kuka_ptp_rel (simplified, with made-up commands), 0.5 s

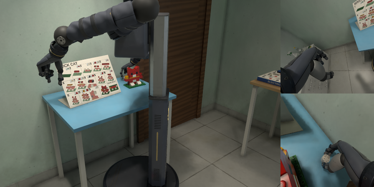R joints -31 28 47 73 80 -55 -52, 223 -603 31, 5 19 -98, 98 -22 0, 25, tips 15 26 124, 24 65 125, 6 66 125, -10 42 56, -22 42 51. L joints 62 129 -77 131 114 -37 -28, 291 449 374, 0 0 -100, -94 34 0, 31, tips 15 -15 124, 15 -78 125, 6 -43 74, -10 -40 66, -21 -40 59. Torso joints 829. Base. Camera -213 1351 722, 14 -91 -39, -99 -15 -1

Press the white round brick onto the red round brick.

R: PTP_REL {A1 0.32, A2 0.02, A3 -0.11, A4 -0.69, A5 0.13, A6 0.10, A7 -0.57}
R: GRIP(10.7)
L: GRIP(30.8)
